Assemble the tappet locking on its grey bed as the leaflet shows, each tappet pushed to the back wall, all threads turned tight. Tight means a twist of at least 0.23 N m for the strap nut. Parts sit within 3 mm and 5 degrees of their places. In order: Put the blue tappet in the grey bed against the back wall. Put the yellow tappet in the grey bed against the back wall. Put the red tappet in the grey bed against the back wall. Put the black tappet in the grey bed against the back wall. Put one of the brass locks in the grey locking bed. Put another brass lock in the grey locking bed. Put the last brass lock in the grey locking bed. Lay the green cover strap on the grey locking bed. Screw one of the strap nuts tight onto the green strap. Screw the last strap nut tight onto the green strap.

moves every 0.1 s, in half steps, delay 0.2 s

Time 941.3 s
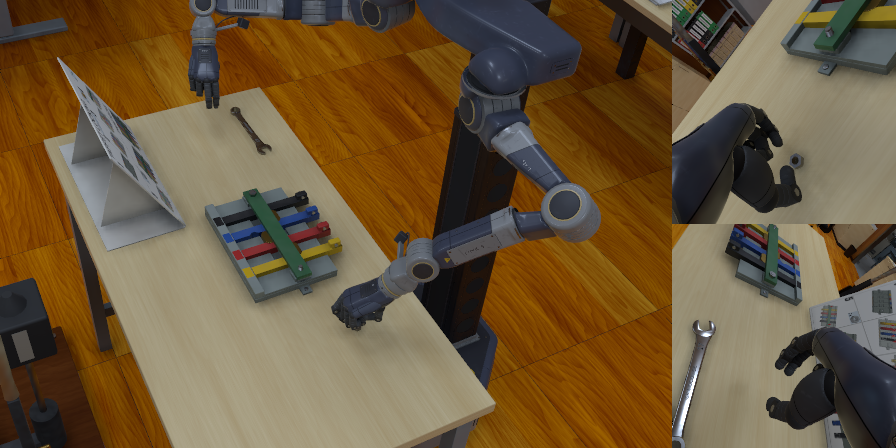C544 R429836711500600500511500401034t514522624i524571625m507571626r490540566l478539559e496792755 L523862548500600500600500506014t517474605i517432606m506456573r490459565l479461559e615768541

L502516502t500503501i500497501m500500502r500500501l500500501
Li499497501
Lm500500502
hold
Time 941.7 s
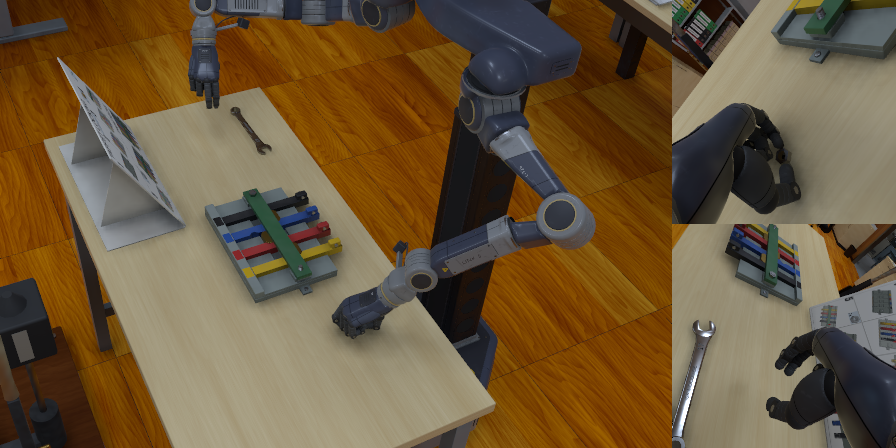C544 R429836711500600500511500401034t514522624i524571625m507571626r490540566l478539559e496792755 L523868549500600500600500506012t517473605i518434607m506456573r490460565l479461559e615774542

Lt500496501i500504501
hold
Lt500496500i501505500
Lt500497500i501505500
Li501505500
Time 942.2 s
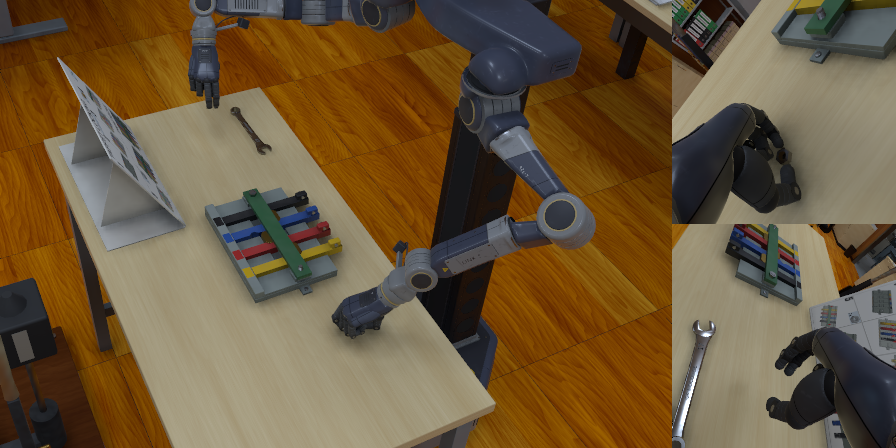C544 R429836711500600500511500401034t514522624i524571625m507571626r490540566l478539559e496792755 L523867548500600500600500506011t517472607i517435608m506456574r490460566l479461560e615774542

Lt500498500i500505500
Lt500502499i500501499
Lt500499498i500502498m500500499r500500499l500500499
Lt501496497i501504497m500500497r500500497l500500497
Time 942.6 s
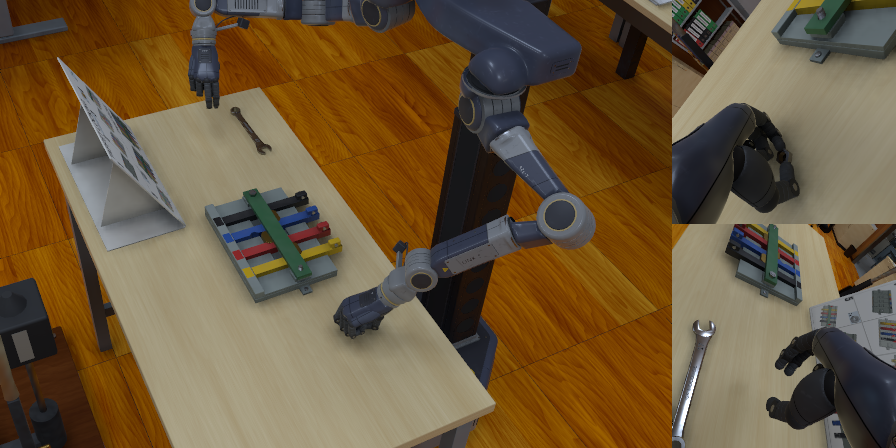C544 R429836711500600500511500401034t514522624i524571625m507571626r490540566l478539559e496792755 L523867548500600500600500506006t517469607i518440608m506456574r490460566l479461560e615774542

Lt501494498l501500497
Li501506498m500500497r500500497
L502492500t500495498m500500497r500500497l501499498
L502484500i501507498m500500497l500500498
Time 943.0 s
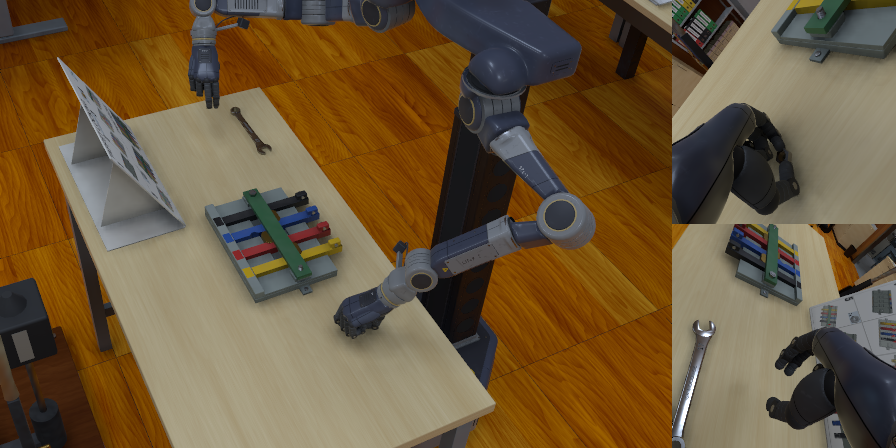C544 R429836711500600500511500401034t514522624i524571625m507571626r490540566l478539559e496792755 L523868548500600500600500506005t518468606i518440607m506456572r491460563l479461557e615774542

L502482500i501507497m500500497r500500497l500500498
L500482502m500500497l500500498
L500476502m500500497r499500497l500499498
L500466502500498500500
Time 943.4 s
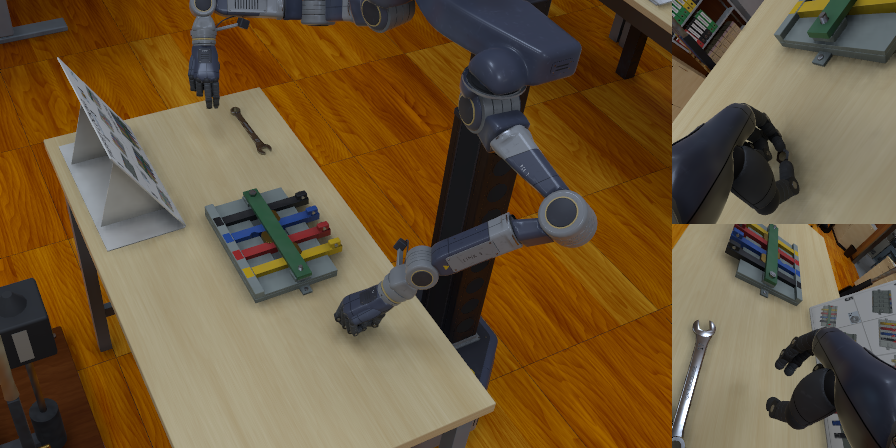C544 R429836711500600500511500401034t514522624i524571625m507571626r490540566l478539559e496792755 L523865548500600500600500506005t518468606i518440608m506456568r491460560l479460555e615772541

L497450507500492500500m500500497r500499498l500499498
L491438514500486500500e521502510
L478446528500472500500e514550517
L466460538500458500500m500499499r499499499l500499499
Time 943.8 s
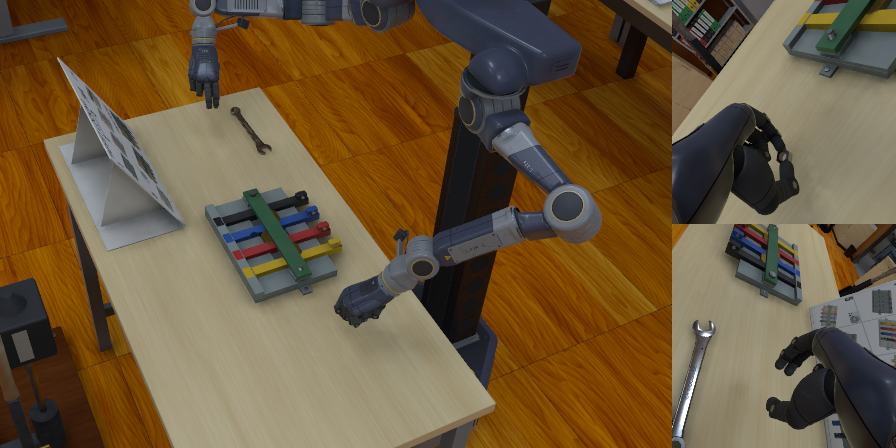C544 R429836711500600500511500401034t514522624i524571625m507571626r490540566l478539559e496792755 L523857549500600500600500509005t518468606i518440608m506456565r490460557l479459552e618769542

L460476540500452500500
L460490540498452500500
L460498542498452498500r500498499
L461500544500452500500
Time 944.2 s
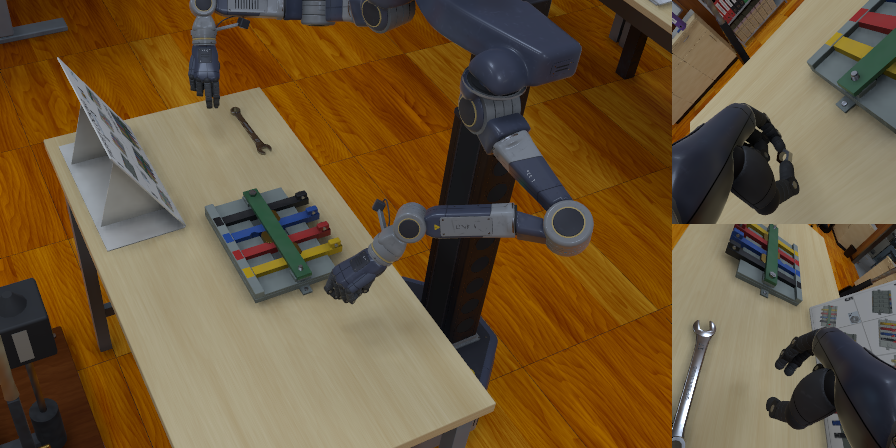C544 R429836711500600500511500401034t514522624i524571625m507571626r490540566l478539559e496792755 L516848556500600501593500536005t518468606i518440608m506455563r490458556l478458551e617786547

L461500544500452500500
L463500543500452500500e396560528
L463502543500452498500
L463502543500452498500
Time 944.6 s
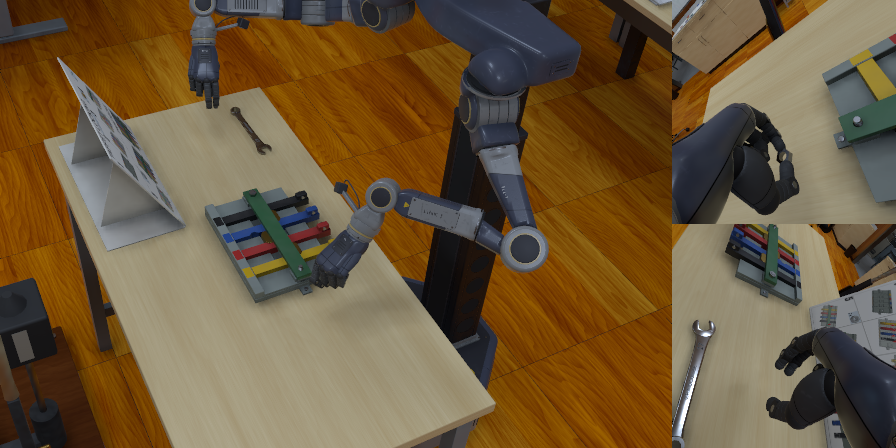C544 R429836711500600500511500401034t514522624i524571625m507571626r490540566l478539559e496792755 L507848565500600500574500567005t518468606i518440608m506455563r490457555l478458551e599806552

L465504543500452500500
L466506540498454500500
L471512535498462500500
L478516528500470500500
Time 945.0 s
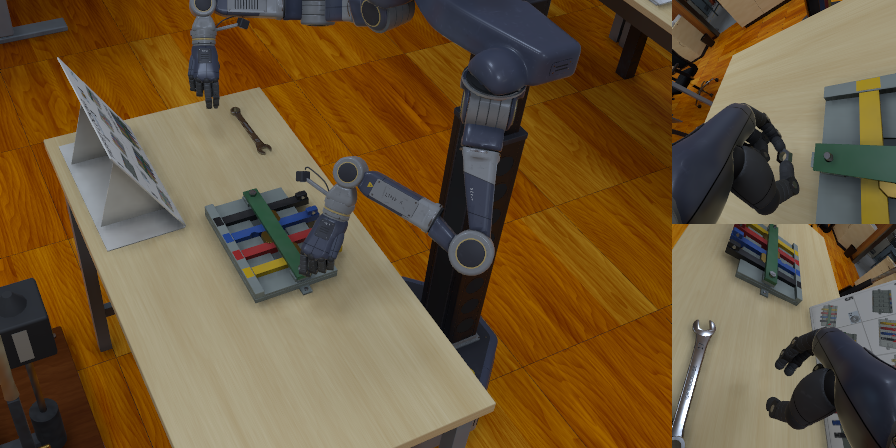C544 R429836711500600500511500401034t514522624i524571625m507571626r490540566l478539559e496792755 L498848574500600501544500590005t518468606i518440608m506455563r490457555l478458551e577816561

L486520518500480500500
L494522510500490500500e481500508
L499514504
hold
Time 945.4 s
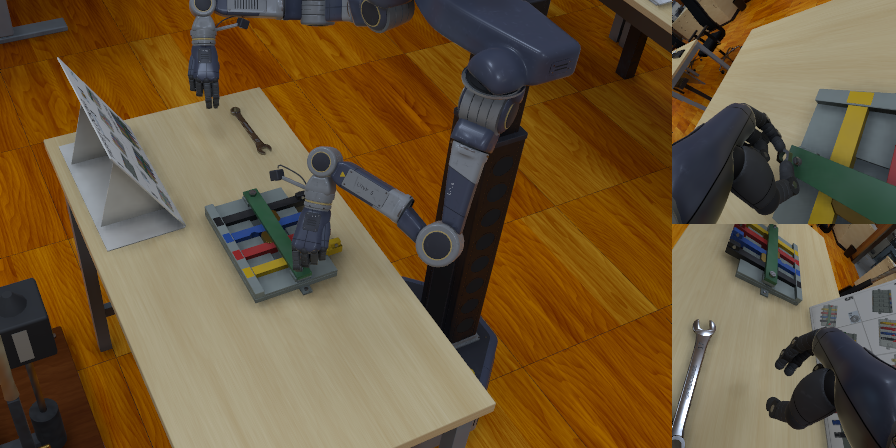C544 R429836711500600500511500401034t514522624i524571625m507571626r490540566l478539559e496792755 L492852581500600500521500598005t518468606i518440608m506455563r490457555l478458551e564818568

L502498500500500502500
hold
L504500499500500500500
L503502497
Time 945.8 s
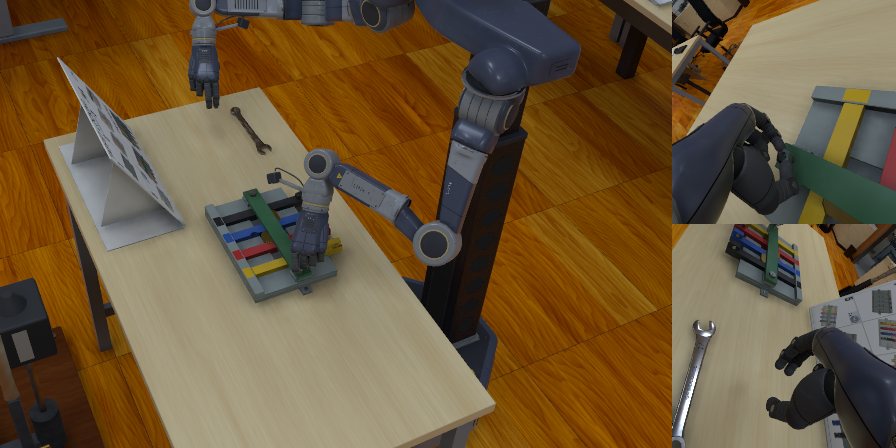C544 R429836711500600500511500401034t514522624i524571625m507571626r490540566l478539559e496792755 L492853581500600500519500598005t518468606i518440608m506455563r490457555l478458551e563818569

L503504495t499496498i502508496
L503504497
L504504499
L502506500
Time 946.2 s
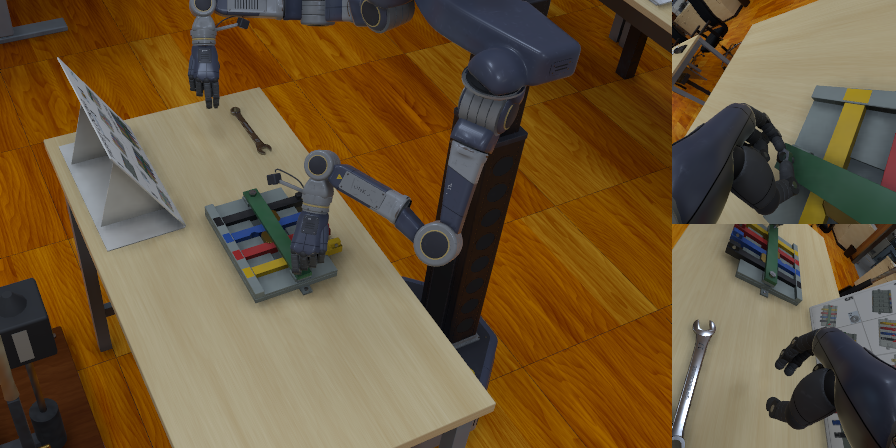C544 R429836711500600500511500401034t514522624i524571625m507571626r490540566l478539559e496792755 L492854581500600500519500598005t518468606i519440608m506455563r490457555l478458551e563818569

L502506500500502502500
L502502500500512502500
L502500498500524500500
L502500498500530500500
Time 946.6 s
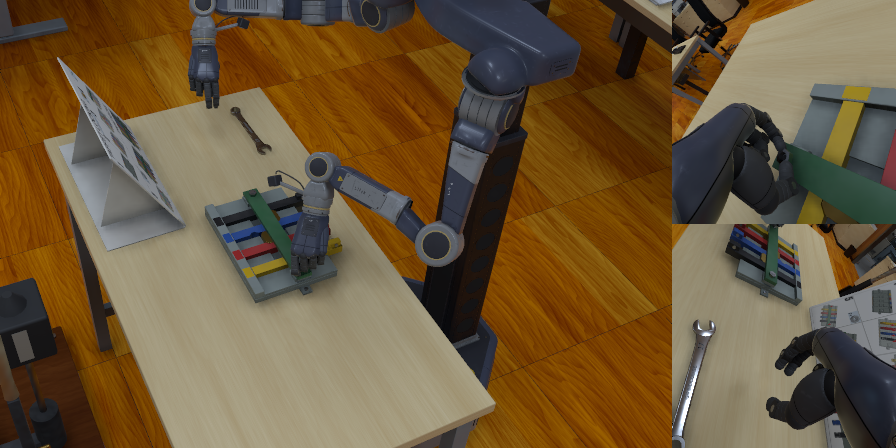C544 R429836711500600500511500401034t514522624i524571625m507571626r490540566l478539559e496792755 L492855581500600500521500598005t517468607i519440608m506455563r490457555l478458551e564819569

L502500498500532500500
L502500498500532500500e526488478
L502500498500532500500
L502502498502530500500
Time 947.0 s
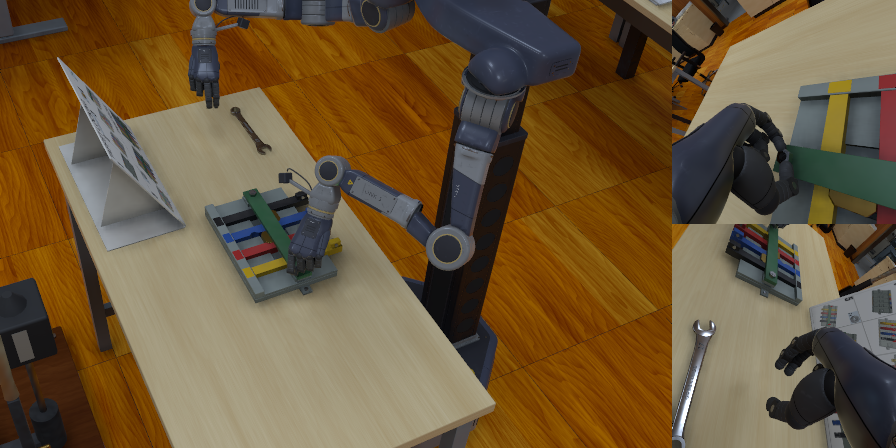C544 R429836711500600500511500401034t514522624i524571625m507571626r490540566l478539559e496792755 L492855581500600500543500590005t517468607i519440608m506455563r490457555l478458551e569818566

L502502498502530500500
L502502498500532500500
L502502500500528500500e519484475
L502502500500516500500
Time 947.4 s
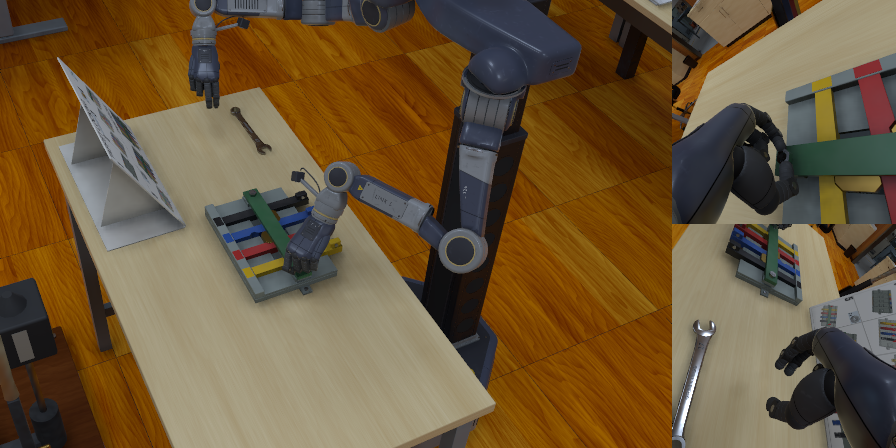C544 R429836711500600500511500401034t514522624i524571625m507571626r490540566l478539559e496792755 L491855581500600500563500577005t517468607i519440608m506455563r490457555l478458551e575816561

L502502500500506500500
hold
hold
L504502499t500498499i500504498
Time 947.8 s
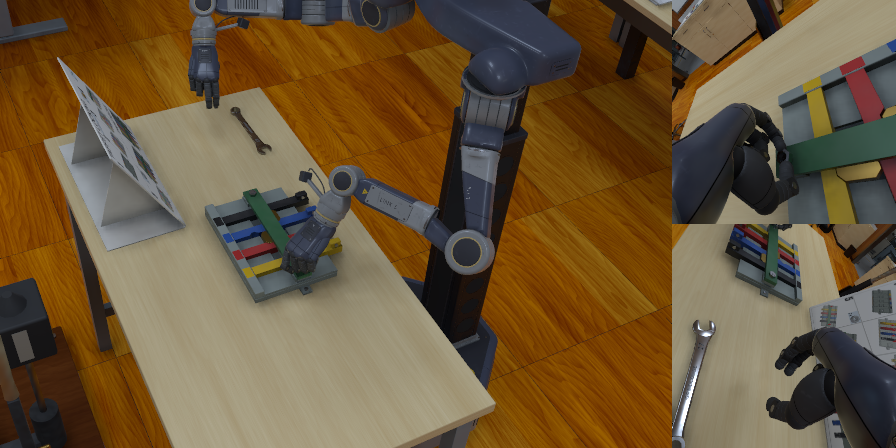C544 R429836711500600500511500401034t514522624i524571625m507571626r490540566l478539559e496792755 L491855581500600500571500570005t518468607i519440608m506455563r490457555l478458551e578813558

L504502501t500501500i500501500
L500502508t500502500i500499500
L490500510t500503500i500497500
L476500501t500504500i500496499
L471498488i500497500
L496498484
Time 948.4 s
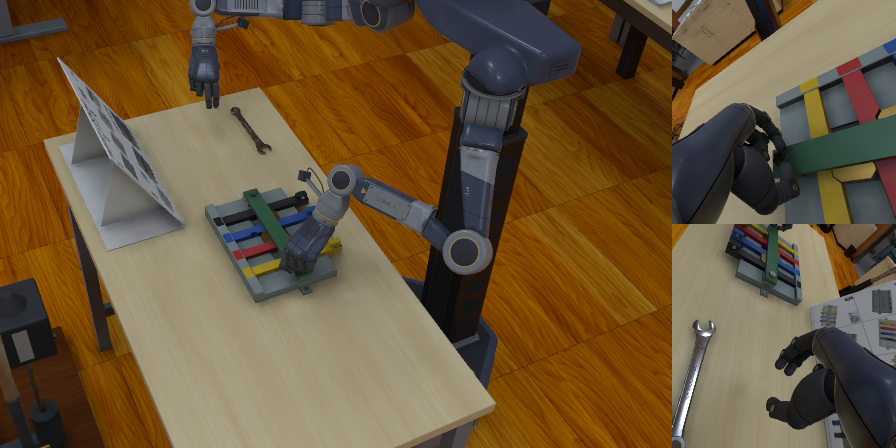C544 R429836711500600500511500401034t514522624i524571625m507571626r490540566l478539559e496792755 L490856582500600500571500570008t518470607i519439608m506455563r490457555l478458551e576814559

L527500484t499501500
L531500473
L525500464
L537500492t495498499e532498495
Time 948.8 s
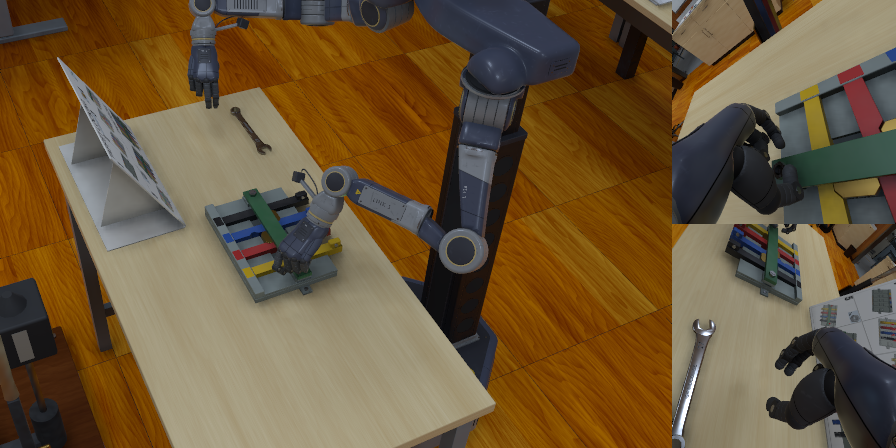C544 R429836711500600500511500401034t514522624i524571625m507571626r490540566l478539559e496792755 L488856580500600500572500570014t521474607i519436608m506455563r490457555l478458551e576814558

L547500528t497497498e528504504
L519500537t500497499i500499500m500501504r500501502l500501501
L483498524i499499500m500500506r500502506l501502505
L476498528t501499500m500500506
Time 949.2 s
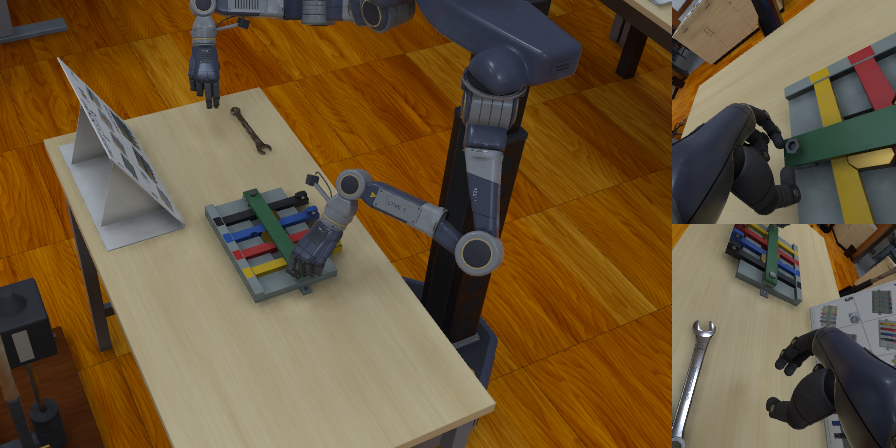C544 R429836711500600500511500401034t514522624i524571625m507571626r490540566l478539559e496792755 L496856580500600500571500570013t516474607i519436608m506455563r490457555l478458551e583814558

L482500537m500500504r500501504
L469500507i501505498m500501502l500500502
L458500468i501506497r500500501e473488488
L486498464i500502499m500500502r500500502
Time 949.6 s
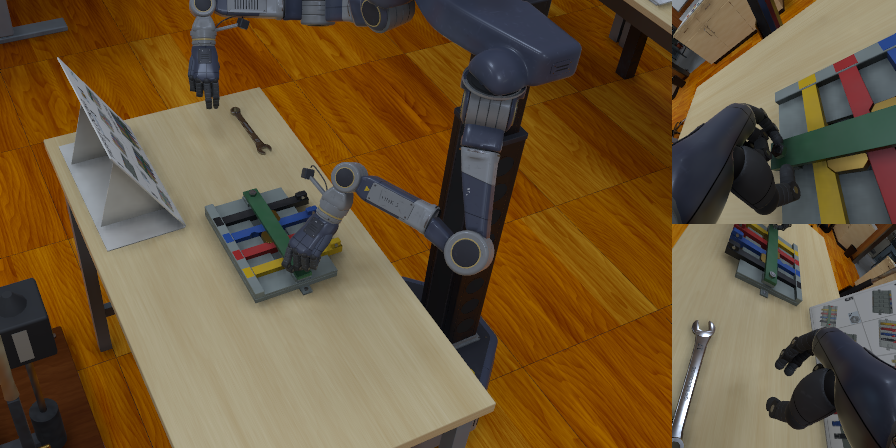C544 R429836711500600500511500401034t514522624i524571625m507571626r490540566l478539559e496792755 L492856585500600500571500571014t517472606i517429610m506456570r490459561l479460556e577816561

L521500477m500500502l500500502
L530500471i500499501m500500502r500500502
L524500462r500501501
L537500490t495497498l501501500
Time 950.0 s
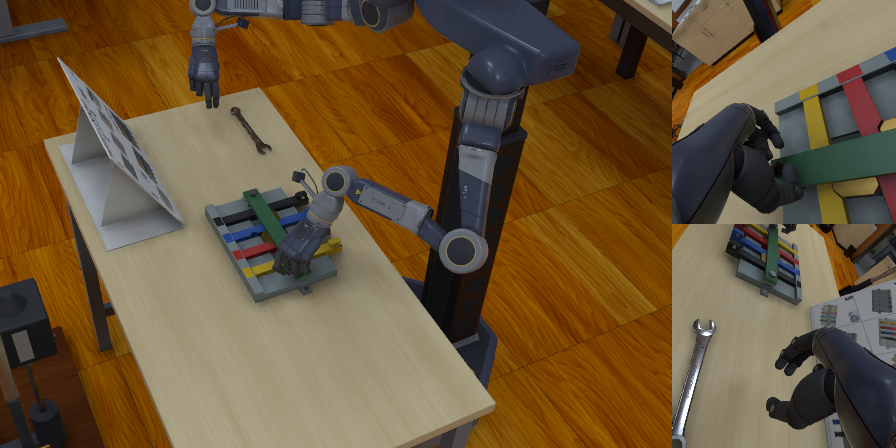C544 R429836711500600500511500401034t514522624i524571625m507571626r490540566l478539559e496792755 L489856580500600500572500570012t520473607i518435607m506456572r490459563l478460557e576814559

L545500527t497496498e528508508
L518500535m500500501r500500501l500500501e498508509
L483500524t501500500l500500501e471506509
L478500530
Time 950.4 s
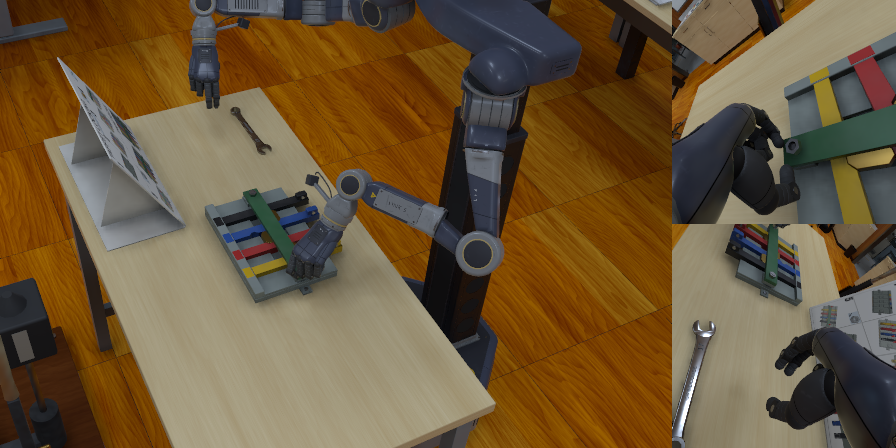C544 R429836711500600500511500401034t514522624i524571625m507571626r490540566l478539559e496792755 L496856580500600500571500570011t516472606i518434608m506457573r490460564l479461558e584815559

L484500536i500502499r500500501
L470500505i501506498
L458500466i501507497
L486498464i500502499
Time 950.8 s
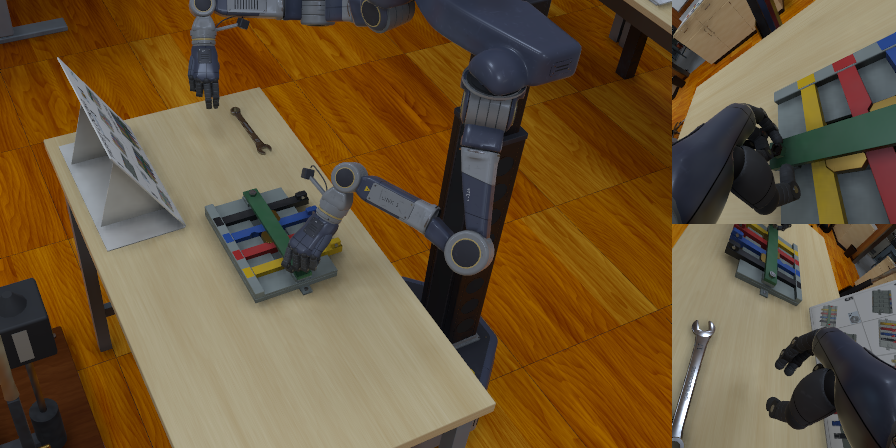C544 R429836711500600500511500401034t514522624i524571625m507571626r490540566l478539559e496792755 L492856585500600500571500570014t517472606i517429609m506457574r490460565l479461559e578816562

L521498477m500500501e526496490
L530500471i500499501e534494486
L526500461t496499500
L539500489t494497499
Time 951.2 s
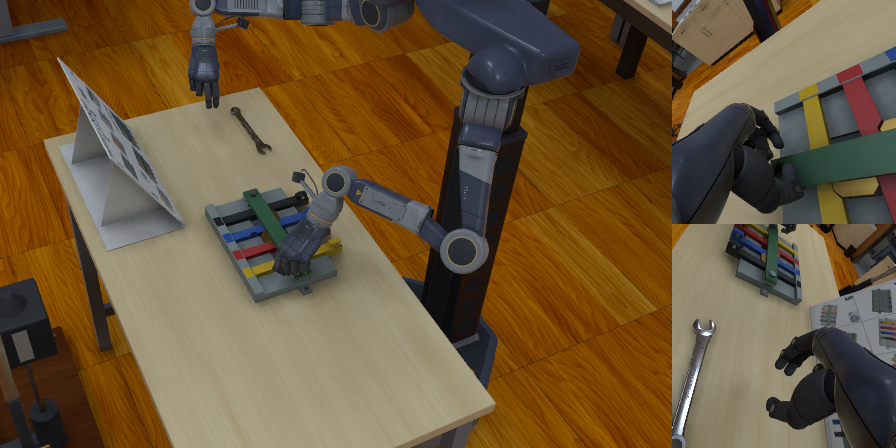C544 R429836711500600500511500401034t514522624i524571625m507571626r490540566l478539559e496792755 L488856580500600500572500570012t521473607i518435607m506457574r490460566l479461559e577815560

L546500524t495496498
L518500535t499499499
L483498524t501500500
L478500528
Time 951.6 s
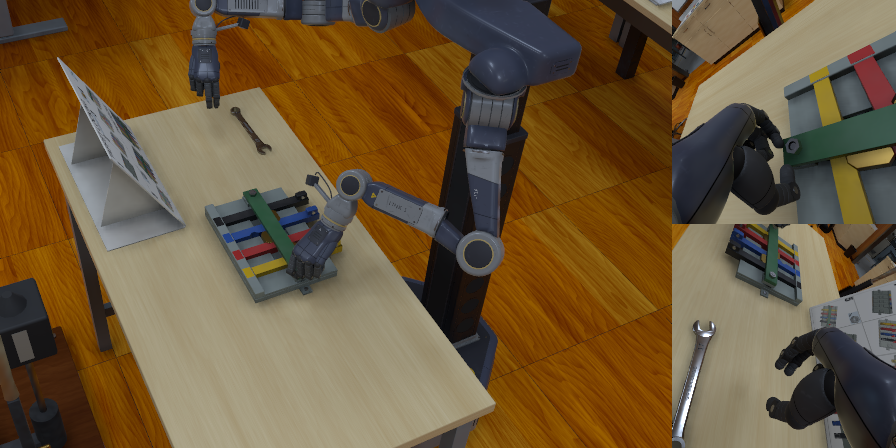C544 R429836711500600500511500401034t514522624i524571625m507571626r490540566l478539559e496792755 L496856580500600500571500570011t516472606i518434608m506457574r490460566l479461559e584816560

L482500537
L469500507i501506498e467494497
L458500468e470484484
L485498462
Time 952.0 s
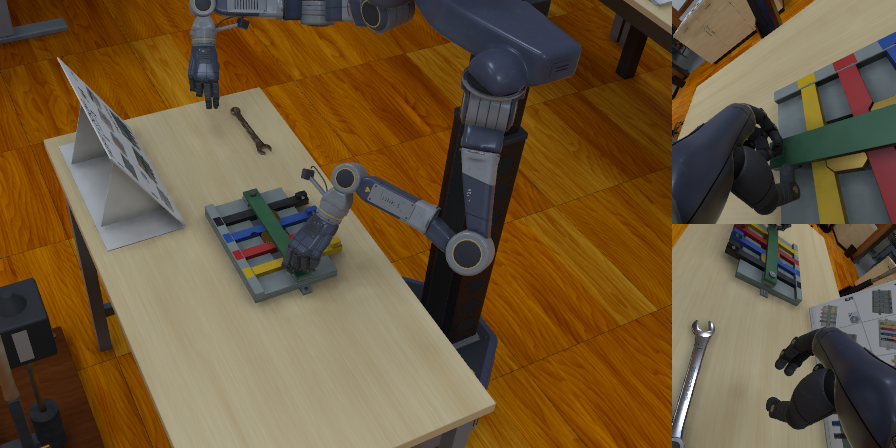C544 R429836711500600500511500401034t514522624i524571625m507571626r490540566l478539559e496792755 L492856585500600500571500571013t517471606i517429609m506457574r490460566l479461559e578818563

L523500476i500499500
L530500471i500499500
L524500462
L537500490t495497498
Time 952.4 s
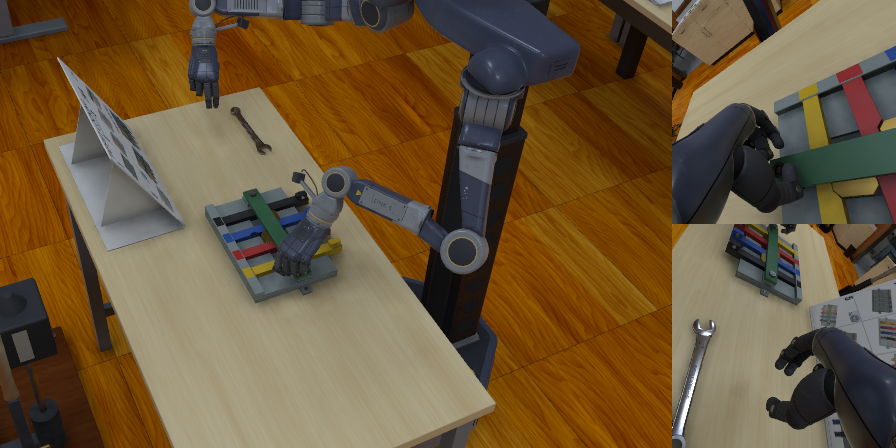C544 R429836711500600500511500401034t514522624i524571625m507571626r490540566l478539559e496792755 L489856580500600500572500570012t521473607i518435607m506457574r490460566l479461559e577816561

L545500527t496496497e528506508
L519500537t499499499
L485498524t501500500
L478498528
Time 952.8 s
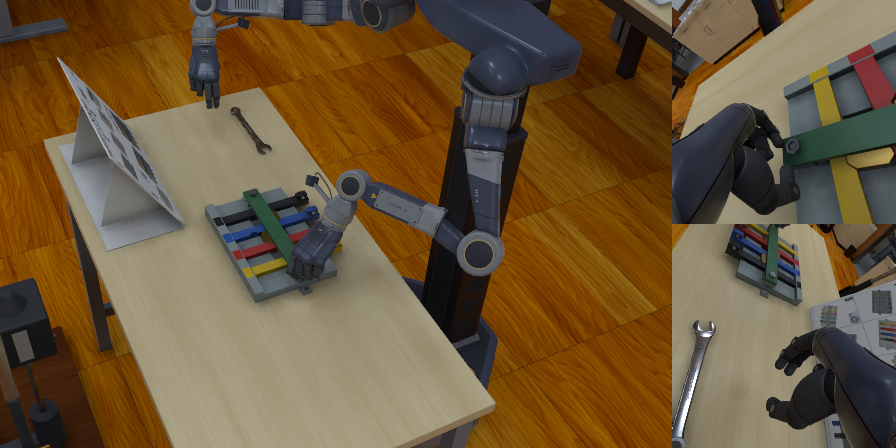C544 R429836711500600500511500401034t514522624i524571625m507571626r490540566l478539559e496792755 L496856580500600500571500570011t516472606i518434608m506457574r490460566l479461559e585817561

L482500537
L469500507i501506499
L458498468i501507498
L485498462
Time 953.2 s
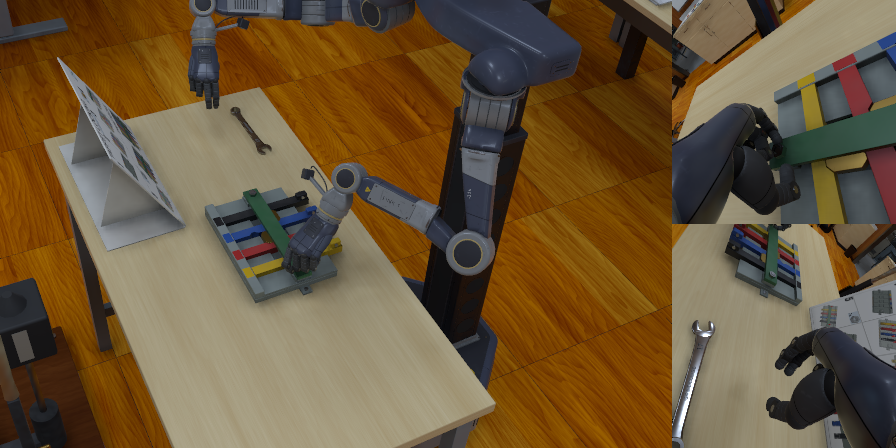C544 R429836711500600500511500401034t514522624i524571625m507571626r490540566l478539559e496792755 L492856585500600500571500571014t517471606i517429609m506457574r490460566l479461559e579818564

L523500476i499500500e526496490
L530500471i500499500
L524500462
L538500487t494497499
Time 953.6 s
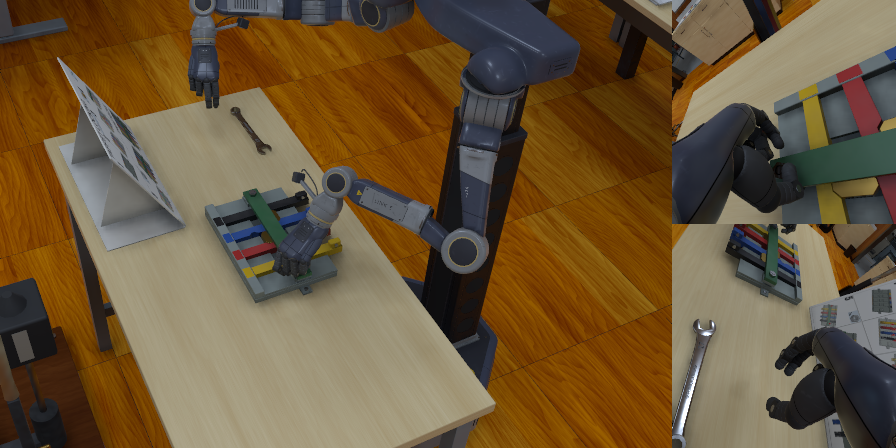C544 R429836711500600500511500401034t514522624i524571625m507571626r490540566l478539559e496792755 L488856581500600500572500570011t521472606i518435607m506457574r490460566l479461559e578817562

L546502524t494496498
L518502535t498498499
L482498522t501500500
L476498530
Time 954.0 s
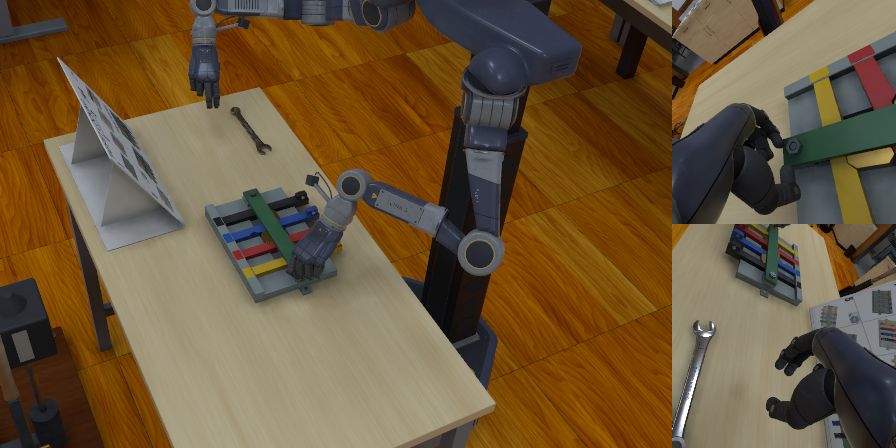C544 R429836711500600500511500401034t514522624i524571625m507571626r490540566l478539559e496792755 L496856580500600500571500570011t516472606i518434607m506457574r490460566l479461559e585818563

L480498539e465504508
L469500507i501506499e464494496
L460500468i501507498e470486486
L487498462
